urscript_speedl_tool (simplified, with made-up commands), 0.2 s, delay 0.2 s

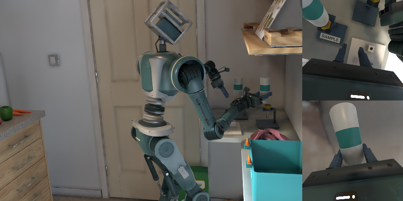R 640 473 1887, 91 -25 34, 35 1 -94, 55. L 435 497 1997, 49 87 -8, -17 0 -99, 36. Base. Camera 675, -2 24 97, 100 6 0

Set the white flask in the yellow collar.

right: speedl(in_tool([-0.013, -0.002, 0.016, -0.01, -0.01, -0.01]), a=5)
right: rq_move(135)
left: speedl(in_tool([-0.050, -0.012, -0.028, 0.00, 0.00, 0.00]), a=5)
left: rq_move(172)
set_base([0.000, 0.000, 0.00])
